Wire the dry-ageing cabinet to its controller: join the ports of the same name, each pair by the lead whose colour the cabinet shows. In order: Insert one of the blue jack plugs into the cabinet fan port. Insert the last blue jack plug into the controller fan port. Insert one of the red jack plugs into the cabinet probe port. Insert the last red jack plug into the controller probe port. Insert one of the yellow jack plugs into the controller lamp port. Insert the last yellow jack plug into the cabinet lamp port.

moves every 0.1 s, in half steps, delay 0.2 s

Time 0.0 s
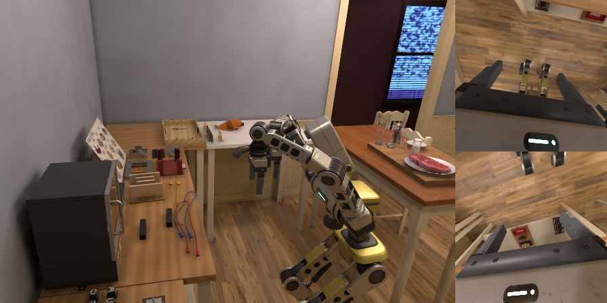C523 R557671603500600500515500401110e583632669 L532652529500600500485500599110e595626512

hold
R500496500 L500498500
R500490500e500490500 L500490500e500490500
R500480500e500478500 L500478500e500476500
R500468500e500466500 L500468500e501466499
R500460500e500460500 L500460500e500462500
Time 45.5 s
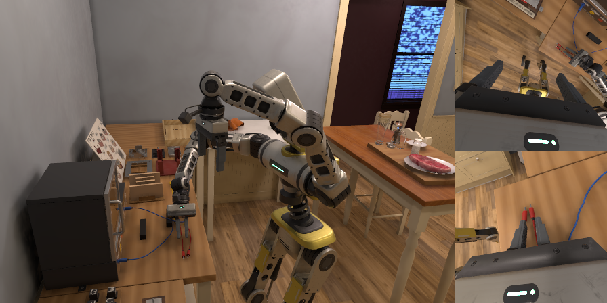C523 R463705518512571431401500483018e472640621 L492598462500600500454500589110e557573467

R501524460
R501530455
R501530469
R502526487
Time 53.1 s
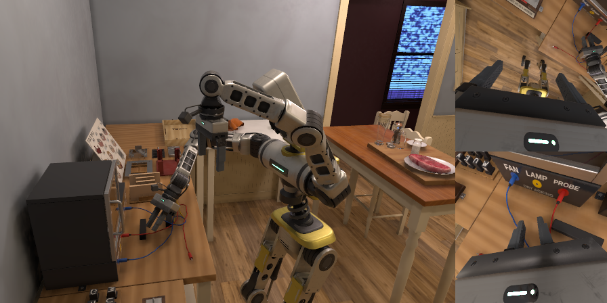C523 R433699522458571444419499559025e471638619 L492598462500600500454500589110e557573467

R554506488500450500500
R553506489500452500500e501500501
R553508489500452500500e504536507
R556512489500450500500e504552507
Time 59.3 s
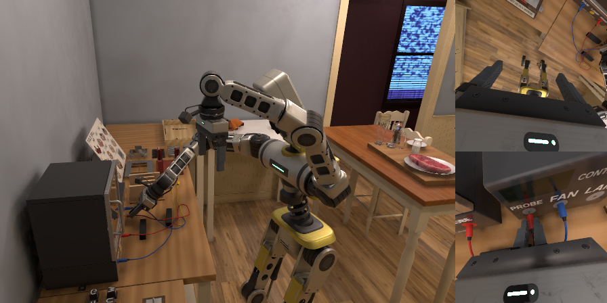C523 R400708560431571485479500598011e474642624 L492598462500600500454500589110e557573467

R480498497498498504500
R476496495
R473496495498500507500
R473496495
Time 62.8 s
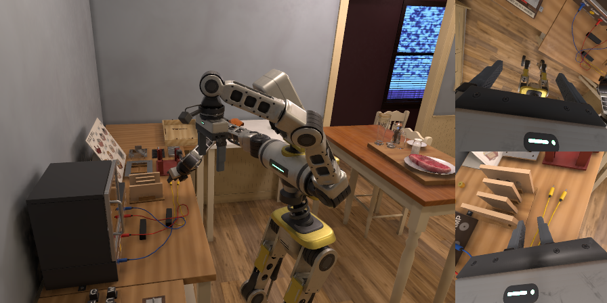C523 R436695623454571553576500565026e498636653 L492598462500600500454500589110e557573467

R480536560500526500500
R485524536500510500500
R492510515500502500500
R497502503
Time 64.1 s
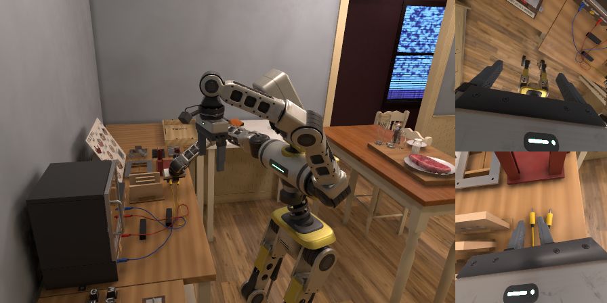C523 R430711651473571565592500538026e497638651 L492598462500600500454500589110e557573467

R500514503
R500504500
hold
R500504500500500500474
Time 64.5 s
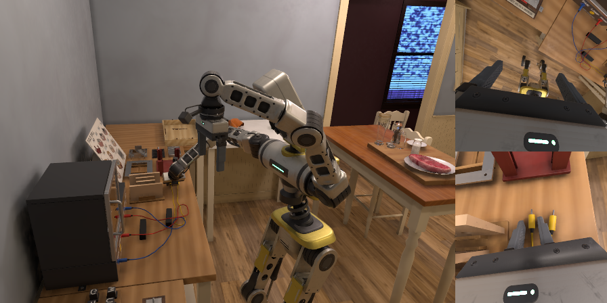C523 R429716653473571565592500538026e495639650 L492598462500600500454500589110e557573467

hold
hold
hold
hold
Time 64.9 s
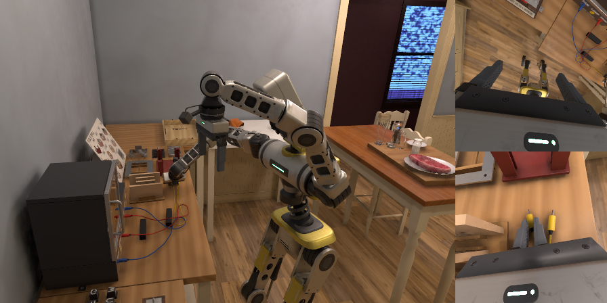C523 R429716653473570566592500538011e495639650 L492598462500600500454500589110e557573467

hold
R503488497
R510468496499496499500
R521432494502482496500
R530408483503468494500
R534414452504456493500
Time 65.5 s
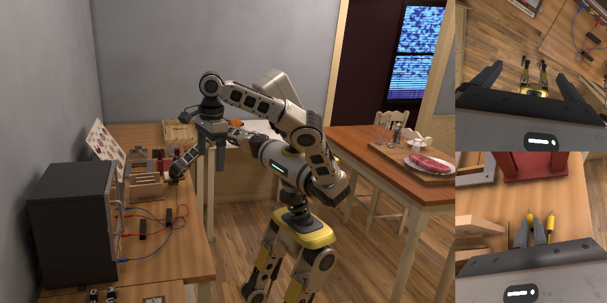C523 R430713653472571565592500539011e497638652 L492599462500600500454500589110e557573467

R531436419506450492500
R523466393507448493500
R517490380507448493500
R508502377507446493500
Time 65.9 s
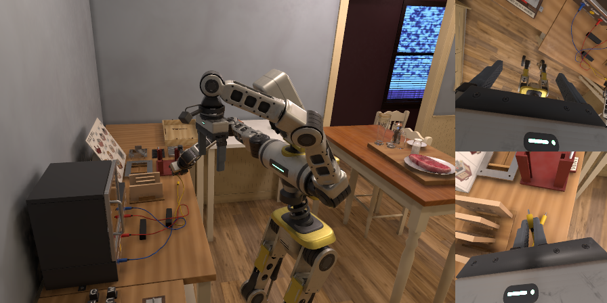C523 R437696643457571556575494566011e510634659 L492598462500600500454500589110e557573467

R497506380509448495500
R471516390509448495500
R439524406509448497500e443512466
R412530429509446497500e453508467
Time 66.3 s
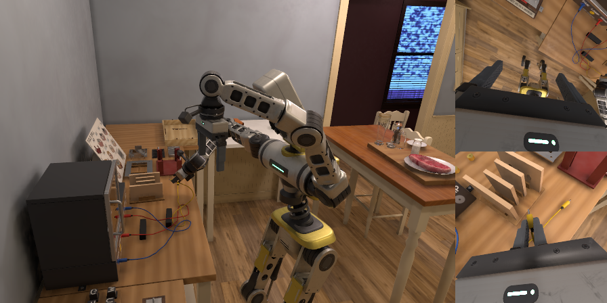C523 R439695619442570542547487587011e503635656 L492598462500600500454500589110e557573467

R394532448507446499500e464508471
R389534461508448500500e467504473
R393532468507452502500e466504469
R410524477504468502500e466506466
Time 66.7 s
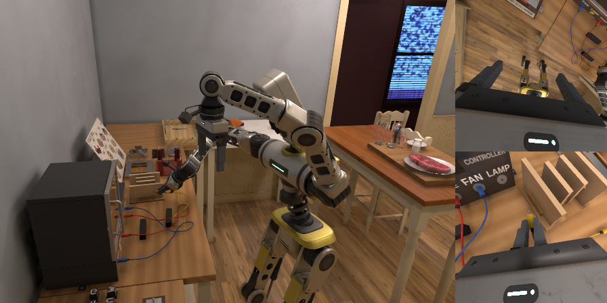C523 R421701599430569518504479598011e493638648 L492598462500600500454500589110e558573466

R431518485501484501500e470510468
R451510491501494501500
R469506496
R486504500
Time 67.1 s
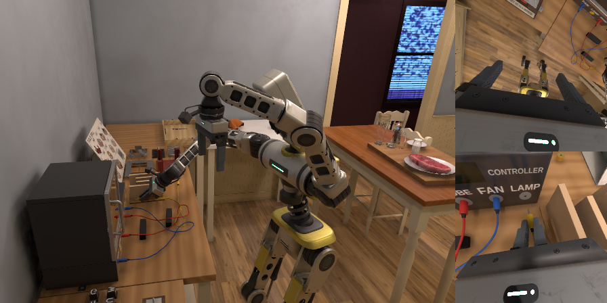C523 R402707593427568503480474594011e485639641 L492598462500600500454500589110e557573467

hold
hold
R500500500
hold
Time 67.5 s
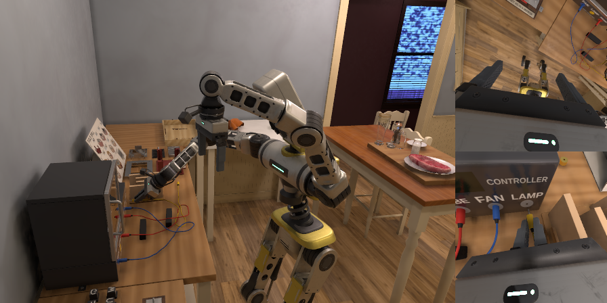C523 R397708593427568503479474594011e483640638 L492598462500600500454500589110e557573467

R494500497
R490500495
R487500495
R486500497
R484500498
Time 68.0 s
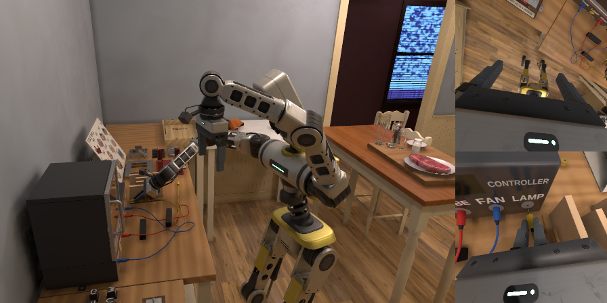C523 R396708592427568503479474594011e482640637 L492598462500600500454500589110e557573467

R483500497
R485500495
R485500495
R483498497499500501500
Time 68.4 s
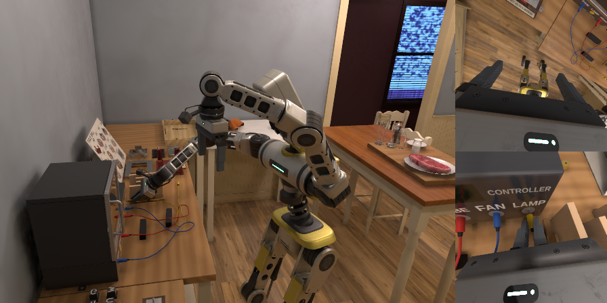C523 R393708591427568503479474594011e481641635 L492598462500600500454500589110e557573467

R482498495498500504500
R479496495
R477496496498498504500
R480496497498498504500
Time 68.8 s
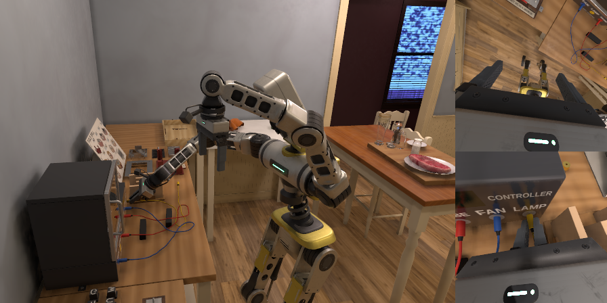C523 R392708591427569503479474594011e480641634 L492598462500600500454500589110e557573467

hold
hold
R493498498500500503500
R504498502
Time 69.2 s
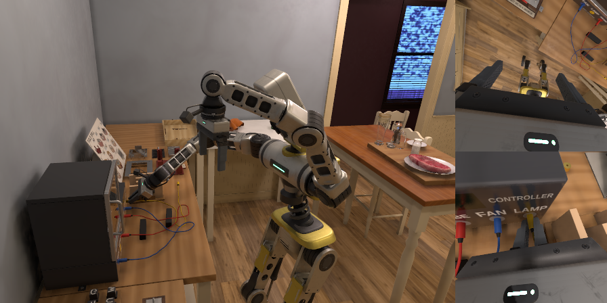C523 R391708591427568503479474594011e479641633 L492598462500600500454500589110e557573467

R504500502500500500500
R504500502
hold
hold
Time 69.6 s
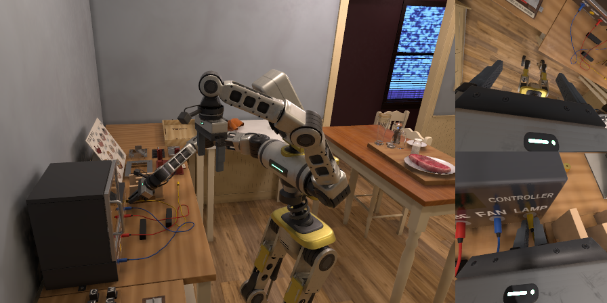C523 R391708591427568503479474594011e479641634 L491599462500600500454500589110e557573467

R504500502500500500514
hold
hold
hold
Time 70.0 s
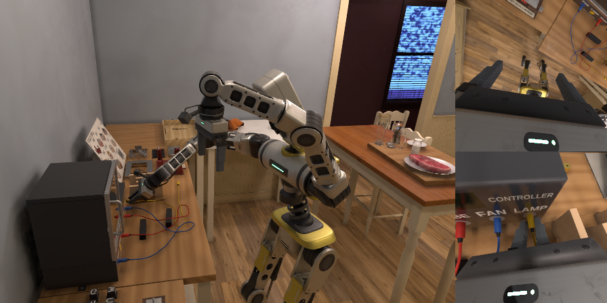C523 R391708591427568503479474594025e480641634 L492598462500600500454500589110e557573467

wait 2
R510486502
R524472505500504500500
R543452520497522500500
R563440535493540498500
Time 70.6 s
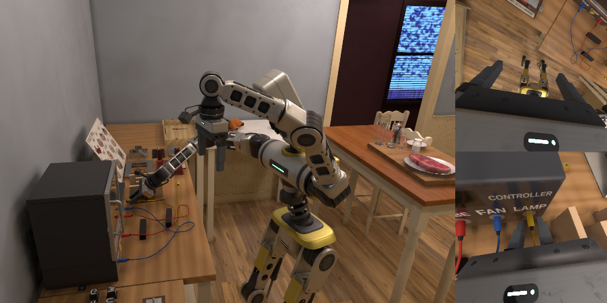C523 R392707591427568503479474594025e480641635 L492598462500600500454500589110e557573467

R573438555492554500500
R578446569490564501500
R578448575489568502500
R578450577491568503500
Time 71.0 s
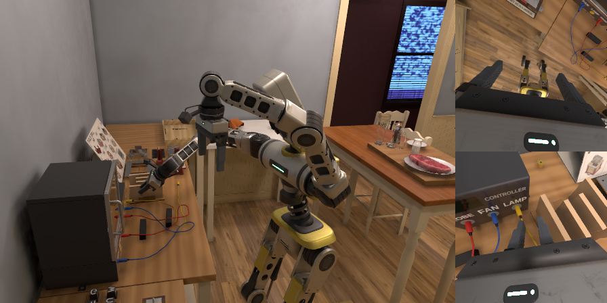C523 R403697596429569515499477597025e486637642 L492598462500600500454500589110e557573467

R580454579491568503500
R579462582491568505500
R576486587493568507500
R569514591493568507500
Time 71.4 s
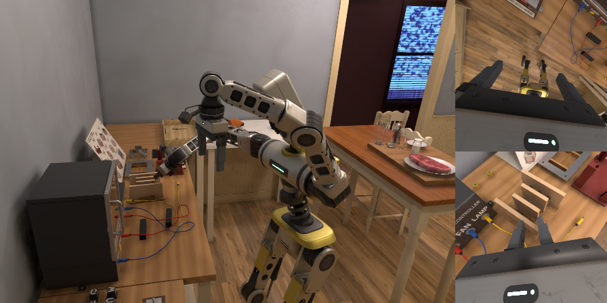C523 R422684615445570546552486584025e493636649 L492598462500600500454500589110e557573467

R554548587494568508500
R539574576497568508500
R522584559498560507500
R510580540498548507500e471508481
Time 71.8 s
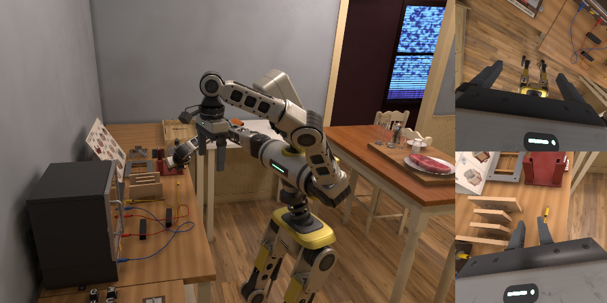C523 R436685632466571562584494553025e500635653 L492598462500600500454500589110e557573467

R503560524498528504500e478506485
R500534514499512501500e490504493
R501516507e497500500
hold
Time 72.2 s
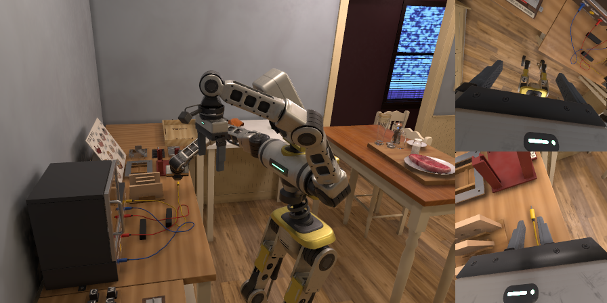C523 R440702644490570570599499515025e495637650 L492598462500600500454500589110e558573466

hold
hold
R497512517
R495526532
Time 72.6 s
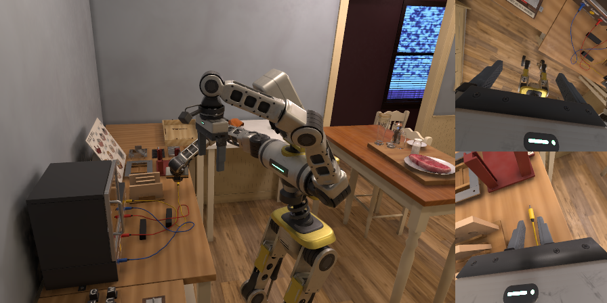C523 R440705645491571570599500512025e495637650 L492598462500600500454500589110e558573466

R495538538
R495544535
R498538521
R498528507
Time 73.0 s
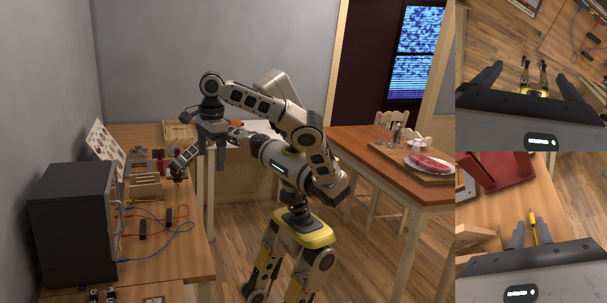C523 R439710651492571570599500512025e495638650 L492598462500600500454500589110e557573467

R499514501
R500504500
hold
hold
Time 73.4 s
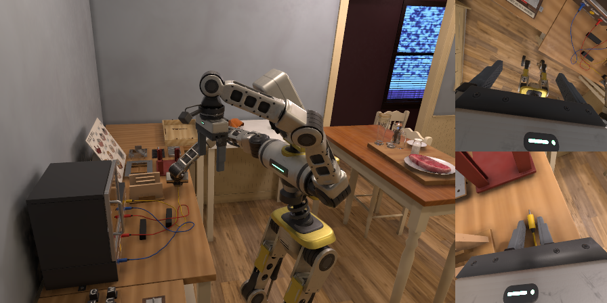C523 R439716654491571570599500512025e494639649 L492598462500600500454500589110e557573466

R500502500500498500475
hold
hold
hold
hold
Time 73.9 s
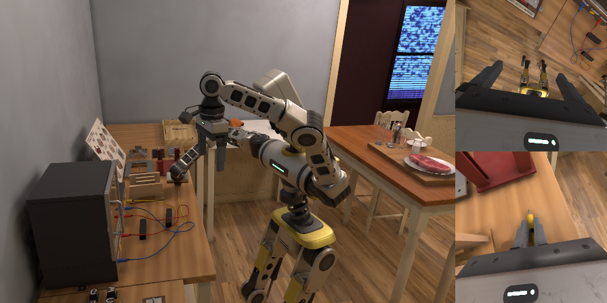C523 R439716654491570570599500513012e494639649 L492598462500600500454500589110e557573466

hold
R500484494
R502462487500498500500
R504428472500488500500
R506406453500474500500
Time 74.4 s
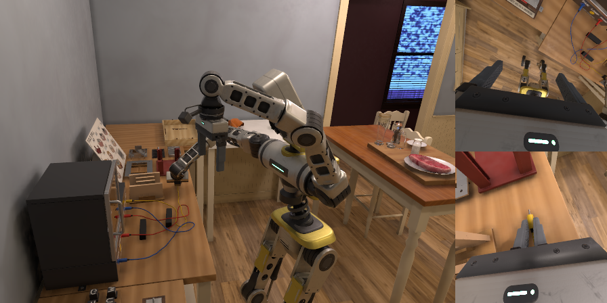C523 R439715653491571570599500513010e494639650 L492598462500600500454500589110e557573466

R508416424500466500500
R509442398500462500500
R508470380501462499500
R511490372500462500500
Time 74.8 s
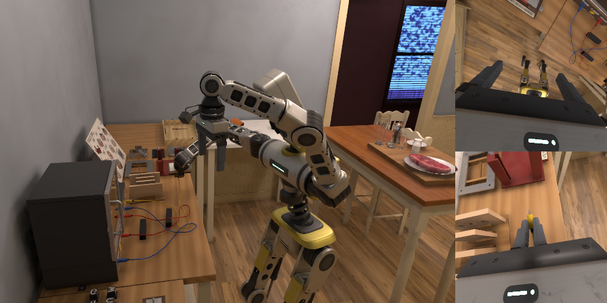C523 R441697639476571566594500533010e500636654 L492598462500600500454500589110e557573466

R513498370500462500500
R511500372500460500500e441502449
R511500372500460500500
R511498372499462499500
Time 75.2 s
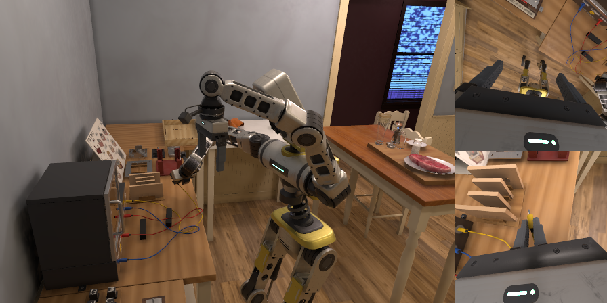C523 R443694611458570557580500560010e492637647 L492598462500600500454500589110e557573467

R511500372499462499500
R511502372500462500500
R508500372500460500500
R506500371500460500500e458492411
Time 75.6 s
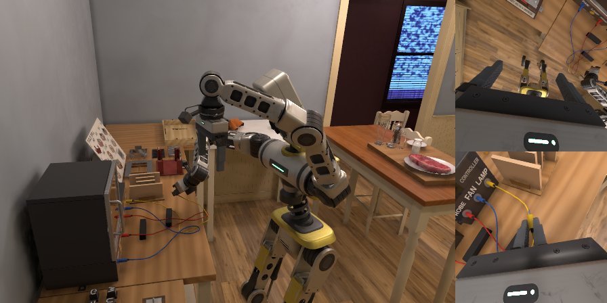C523 R446694583443571542559500581010e478639632 L492598462500600500454500589110e558573466

R501506373499462499500e463480405
R491508374499462499500e473486413
R477514376500460500500
R463520379499460501500
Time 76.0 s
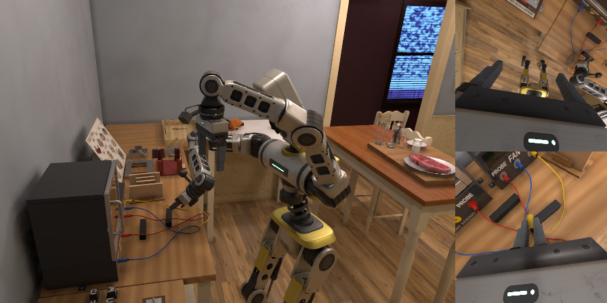C523 R447695554433571523533499595010e469638612 L492598462500600500454500589110e558573466

R450528385497460500500
R437532392499460499500
R428534400500460500500e499506452
R425532408499462501500
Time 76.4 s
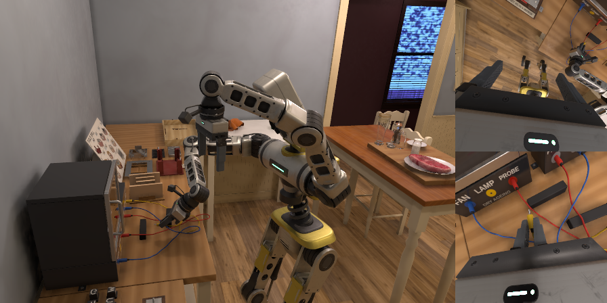C523 R438700527430571503503500600010e466639596 L492598462500600500454500589110e558573466

R426526435497474500500
R432522462497486500500
R448514483
R465508495
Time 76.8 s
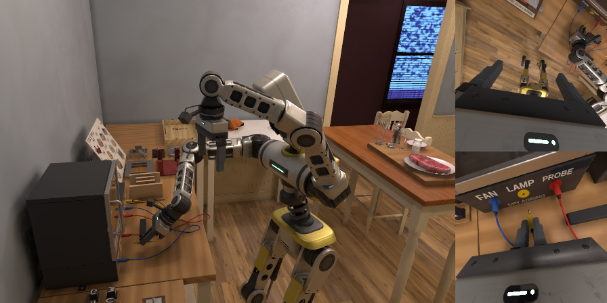C523 R422706510431571486480500598010e466642585 L492598462500600500454500589110e557574467

R482504501500500500500
hold
hold
R499500501
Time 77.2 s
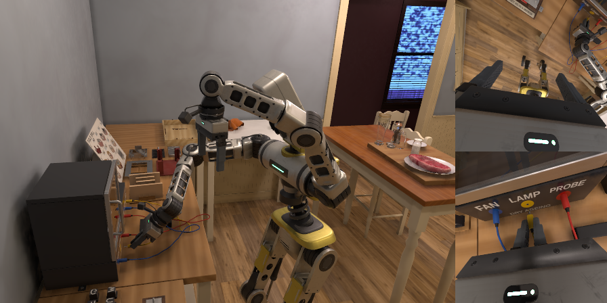C523 R416708508431571485478500598010e467644583 L492598462500600500454500589110e557574467

hold
R494500497
R490502495
R487502495
R486500497
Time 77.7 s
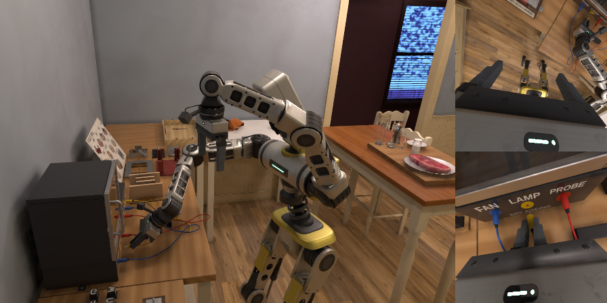C523 R415708508431571485479500598010e467644582 L492598462500600500454500589110e557574467

R484500498
R483500497
R483500497
R484500498
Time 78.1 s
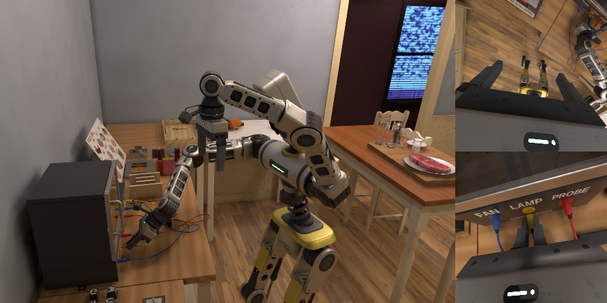C523 R412708507431571485478500598011e467644581 L492598462500600500454500589110e557574467

R484498498500500503500
R482498498498500504500
R477496496
R477496496500500506500
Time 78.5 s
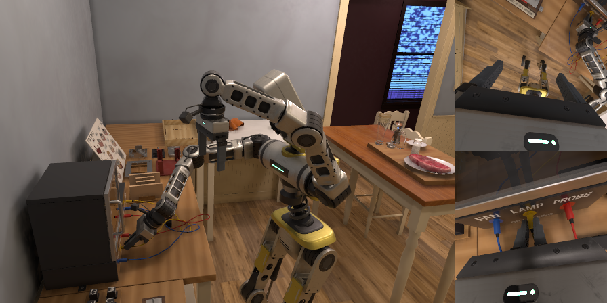C523 R410708506431571485478500598010e467645580 L492598462500600500454500589110e557574467

hold
hold
hold
hold
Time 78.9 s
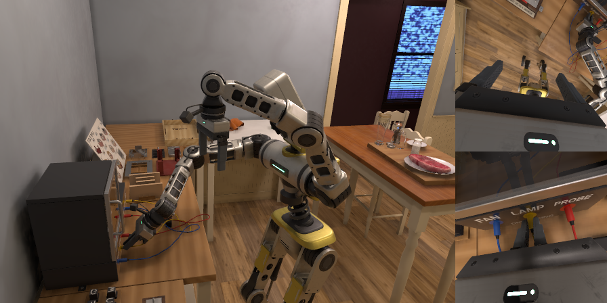C523 R409708506431571485478499598010e468645579 L492598462500600500454500589110e557574467

R492498500497500503500
R501500501499500501500
R503500503500500500500
hold
hold
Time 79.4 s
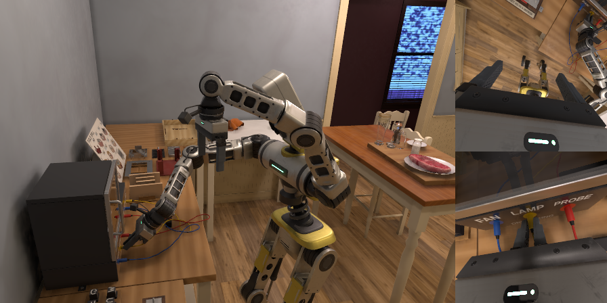C523 R409708506431570485478500598010e467645580 L491599462500600500454500589110e557574467

hold
R504500502500502500515
hold
hold
hold
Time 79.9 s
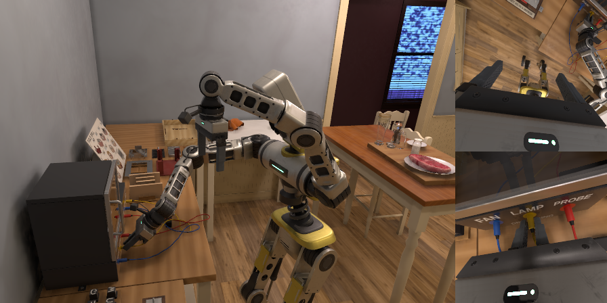C523 R410708507431570485479500598026e467645580 L492598462500600500454500589110e557574467

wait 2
R510486502e498484507
R524470505
R548446510
R567428513
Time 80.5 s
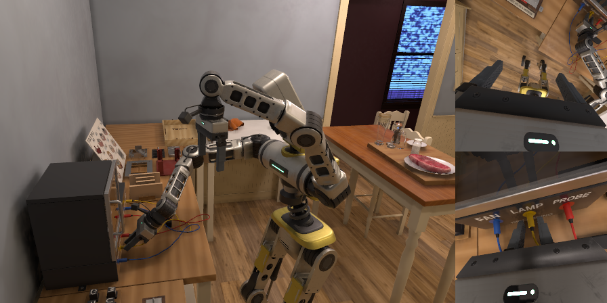C523 R411707507431570485479500598025e467644580 L492599462500600500454500589110e557573467

R573424516
R570434516
R552454512e499470517
R531472507e500478508
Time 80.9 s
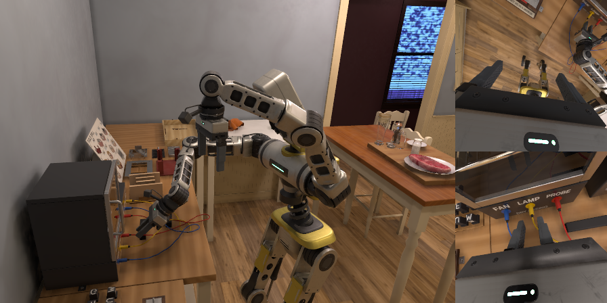C523 R424693510430570485479500598025e466636588 L492598462500600500454500589110e557573467

R514488503 Le499500501
hold
hold
hold
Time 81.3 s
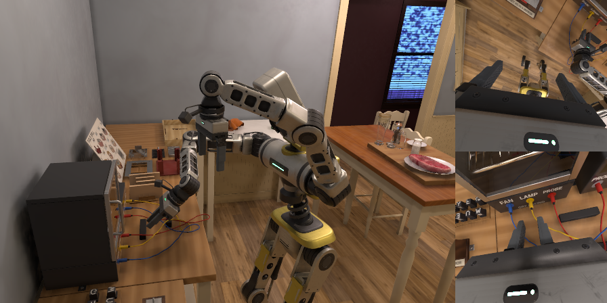C523 R432686512430570485479500598025e466632590 L492598462500600500454500589110e558572466

hold
hold
hold
hold
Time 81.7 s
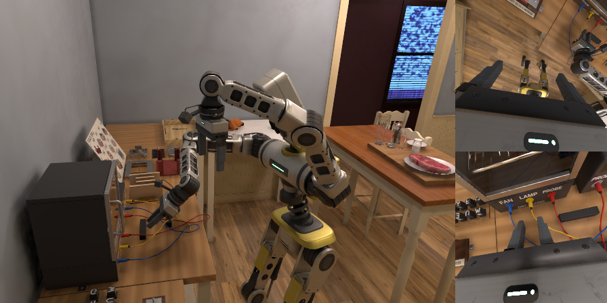C523 R432686512431570485479500598025e466632590 L492598462500600500454500589110e557573467

hold
hold
hold
hold
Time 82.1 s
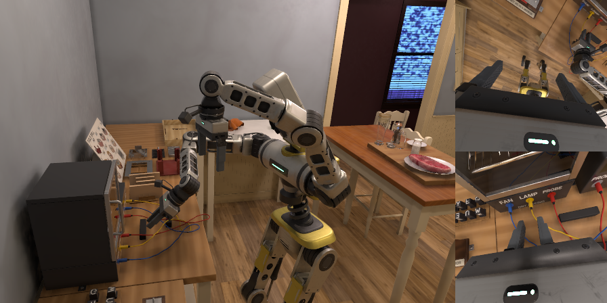C523 R432686511431570485479500598025e466632590 L492598462500600500454500589110e557573467

hold
hold
hold
hold
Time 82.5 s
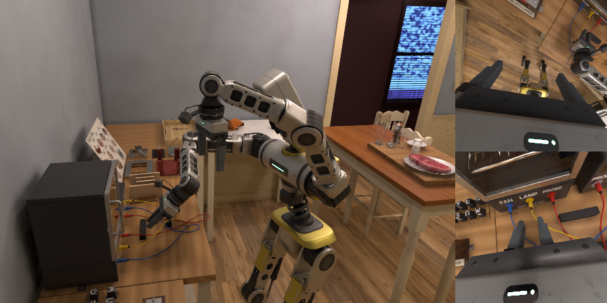C523 R432686511431570485479500598025e466632590 L492598462500600500454500589110e557573467

done
